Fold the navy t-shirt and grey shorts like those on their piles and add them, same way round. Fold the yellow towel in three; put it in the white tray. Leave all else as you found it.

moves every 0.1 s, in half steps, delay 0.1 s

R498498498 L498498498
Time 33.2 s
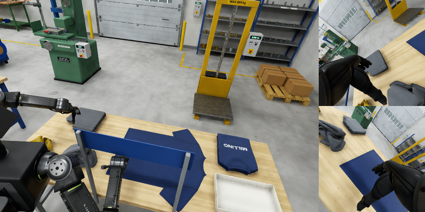C536 R459732410500600500499500600081t513490603i518589604m503590605r489590602l476588586e456710316 L374704484500600500501500400081t513510603i518411604m503410605r489410602l476412586e305641433

R498504498 L498504498
R498518498e500518502 L498518498e502520500
R498536498e500536500 L498538498e500538500
R498554498e498552500 L496554498e500554500
R498562498e498558500 L496562498e500560500
R498564498e498560500 L496562498e500562500
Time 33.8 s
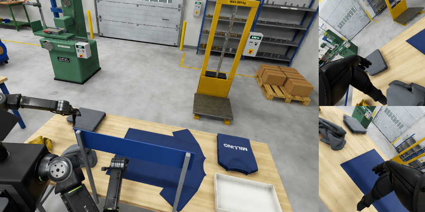C536 R459738410500600500499500600081t513490603i518589604m503590605r489590602l476588586e456716316 L374710484500600500501500400081t513510603i518411604m503410605r489410602l476412586e305648434

R498556498e502558500 L498556498e500558500
R498540498e506550503 L498540498e500548498
R498520498
hold
hold
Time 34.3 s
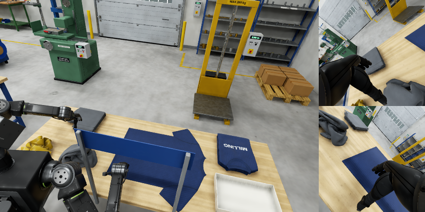C536 R460747410500600500499500600081t513490603i518589604m503590605r489590602l476588586e456724316 L374719484500600500501500400081t513510603i518411604m503410605r489410602l476412586e305656433

hold
hold
B494501500
B483502500
B470504500
B459506500
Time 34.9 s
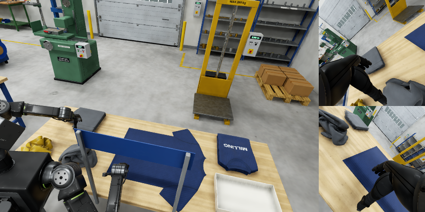C536 R459748407500600499499501600081t513490603i518589604m503590605r489590602l476588586e455724309 L373720481500600499501499400081t513510603i518411604m503410605r489410602l476412586e304655427

B449507501
B441508501
B436509501
B433510500
B433510500
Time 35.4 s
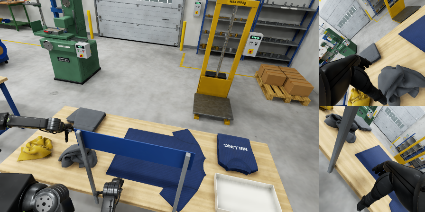C536 R455747377500600500499500600081t513490603i518589604m503590605r489590602l476588586e451724280 L369719451500600500501500400081t513510603i518411604m503410605r489410602l476412586e299656397

B435509500
B439508501
L498500500 B445507501
B454506500
B465505500
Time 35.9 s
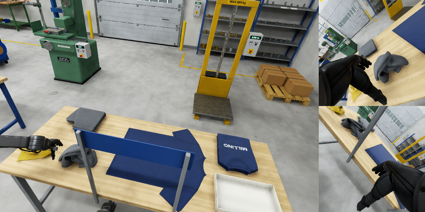C536 R451747346500600500499500600081t513490603i518589604m503590605r489590602l476588586e448724250 L364719419500600500501500400081t513510603i518411604m503410605r489410602l476412586e296656367

B477504500
hold
hold
hold
hold
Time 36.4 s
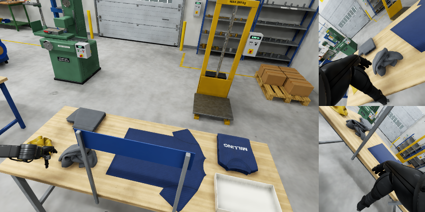C536 R449747338500600500499500600081t513490603i518589604m503590605r489590602l476588586e447724244 L363719412500600500501500400081t513510603i518411604m503410605r489410602l476412586e295656361

hold
hold
hold
hold
hold
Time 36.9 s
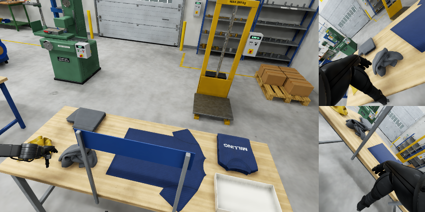C536 R449747338500600500499500600081t513490603i518589604m503590605r489590602l476588586e447724244 L363719412500600500501500400081t513510603i518411604m503410605r489410602l476412586e295656361

hold
hold
hold
hold
hold
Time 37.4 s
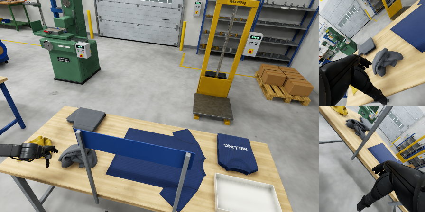C536 R450747338500600500499500600081t513490603i518589604m503590605r489590602l476588586e446724244 L363719412500600500501500400081t513510603i518411604m503410605r489410602l476412586e295656361

B500501502
B502503508
B505507517
B507512526
B509517536
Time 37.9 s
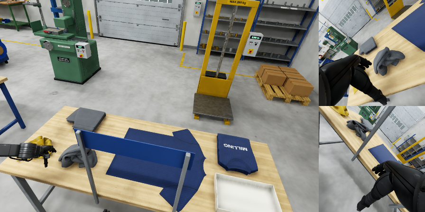C536 R446747342499600500496500600081t513490603i518589604m503590605r489590602l476588586e445724250 L357719413500600500504500400081t513510603i518411604m503410605r489410602l476412586e288656360

B511520545
B513524554
B515527561
B516531568
B517533574
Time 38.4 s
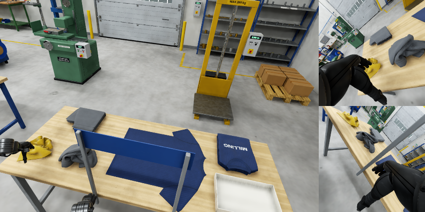C536 R419747364500600500478500598081t513490603i518589604m503590605r489590602l476588586e434724275 L319719418500600500522500403081t513510603i518411604m503410605r489410602l476412586e258656352

B518536579
B519537582
B520538584
B520539586
B520539586
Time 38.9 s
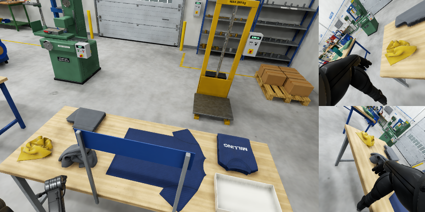C536 R369747387500600500451500587081t513490603i518589604m503590605r489590602l476588586e409724306 L258719410500600500549500413081t513510603i518411604m503410605r489410602l476412586e219656329

B519539585
B519537583
B518536580
B518534575
B516532569
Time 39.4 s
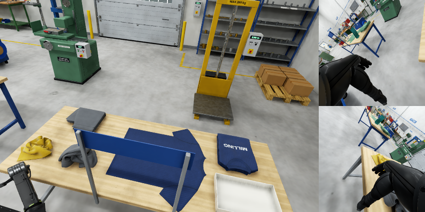C536 R314747395500600500427500569081t513490603i518589604m503590605r489590602l476588586e377724329 L201719384500600500573500431081t513510603i518411604m503410605r489410602l476412586e188656296

B515528563
B513525556
B512521548
B510517539
B507513529
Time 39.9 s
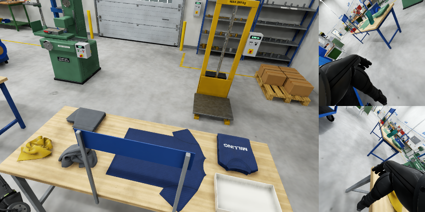C536 R276747391500600500415500553081t513490603i518589604m503590605r489590602l476588586e353724339 L168719357500600500585500447081t513510603i518411604m503410605r489410602l476412586e174656271

B505509520
B503504510
hold
hold
hold
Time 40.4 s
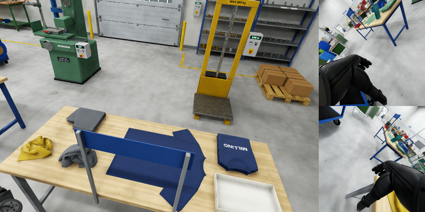C536 R267747389500600500412500548081t513490603i518589604m503590605r489590602l476588586e348724340 L161719350500600500588500452081t513510603i518411604m503410605r489410602l476412586e171656265

hold
hold
hold
hold
hold
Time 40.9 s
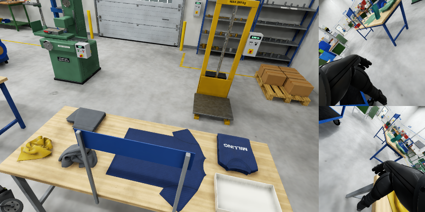C536 R267747389500600500412500548081t513490603i518589604m503590605r489590602l476588586e348724340 L161719350500600500588500452081t513510603i518411604m503410605r489410602l476412586e171656265

hold
B503501497
B507504493
B512506489
B517508485
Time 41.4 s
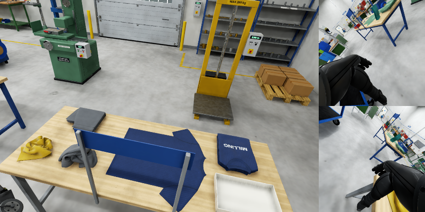C536 R267747389500600500413500550081t513490603i518589604m503590605r489590602l476588586e346724339 L160719352500600500587500451081t513510603i518411604m503410605r489410602l476412586e168656267

B522510481
B527513476
B531514472
B535516469
B539518465
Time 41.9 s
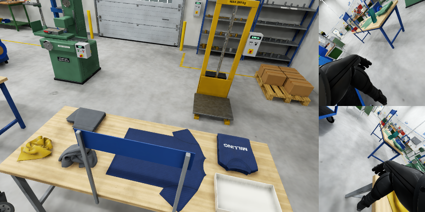C536 R262747391500600500417500556081t513490603i518589604m503590605r489590602l476588586e336724335 L153719362500600500583500444081t513510603i518411604m503410605r489410602l476412586e153656279

B544520461
B548521458
B551522455
B554524452
B557525449
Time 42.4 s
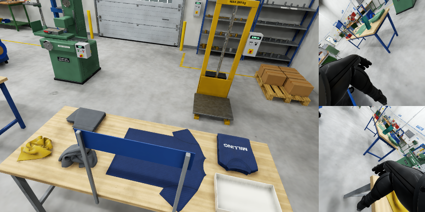C536 R254747396500600500427500568081t513490603i518589604m503590605r489590602l476588586e318724328 L141719383500600500574500432081t513510603i518411604m503410605r489410602l476412586e129656301

B560526447
B563527445
B565528443
B567528441
B568529440
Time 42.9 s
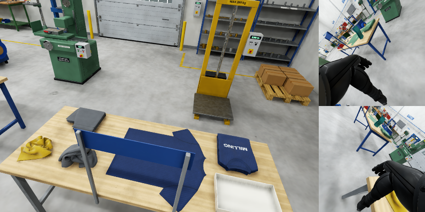C536 R244747403500600500441500581081t513490603i518589604m503590605r489590602l476588586e294724325 L132719413500600500559500419081t513510603i518411604m503410605r489410602l476412586e103656336

B569530439
B570530438
B570529438
B570529438
B570530438
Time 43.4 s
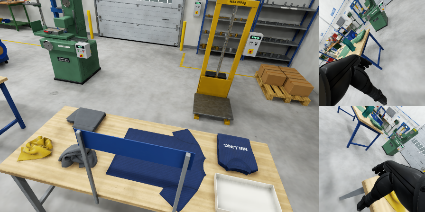C536 R236747414500600500460500592081t513490603i518589604m503590605r489590602l476588586e267724326 L128719448500600500540500408081t513510603i518411604m503410605r489410602l476412586e083656379

B570530438
B569529440
B567528441
B566528442
B564528444
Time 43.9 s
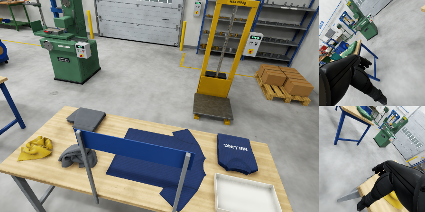C536 R230747426500600500481500598081t513490603i518589604m503590605r489590602l476588586e242724333 L132719483500600500519500402081t513510603i518411604m503410605r489410602l476412586e073656425

B561527446
B558525448
B556524450
B553523454
B549522457
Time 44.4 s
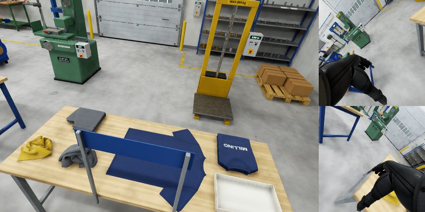C536 R227747437500600500500500600081t513490603i518589604m503590605r489590602l476588586e221724344 L141719511500600500500500400081t513510603i518411604m503410605r489410602l476412586e072656465

B545520460
B541519463
B537517467
B533515470
B529513474
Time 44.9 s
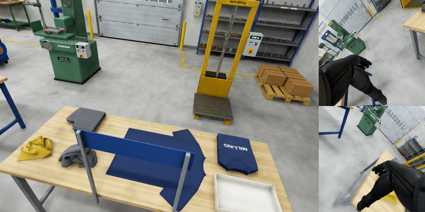C536 R226747445500600500513500599081t513490603i518589604m503590605r489590602l476588586e208724353 L151719530500600500487500401081t513510603i518411604m503410605r489410602l476412586e076656492

B524511478
B519509483
B514507487
B509505492
B505502496
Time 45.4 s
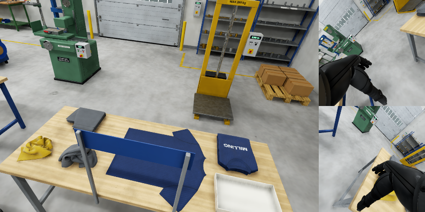C536 R226747449500600500520500598081t513490603i518589604m503590605r489590602l476588586e203724358 L157719539500600500480500402081t513510603i518411604m503410605r489410602l476412586e079656504

B503500499
B504500500
B506500500
B510500500
B514500500
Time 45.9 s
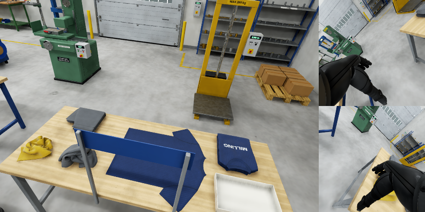C536 R226747451500600500520500598081t513490603i518589604m503590605r489590602l476588586e204724361 L158719541500600500480500402081t513510603i518411604m503410605r489410602l476412586e080656507

B518500500
B522500500
B525500500
B528500500
B531500501
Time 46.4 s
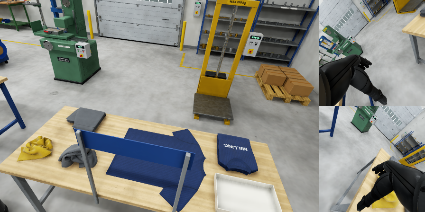C536 R229747462500600500520500598081t513490603i518589604m503590605r489590602l476588586e206724372 L160719552500600500480500402081t513510603i518411604m503410605r489410602l476412586e082656518

B535500501
B538500500
B540500500
B543500500
B546500500
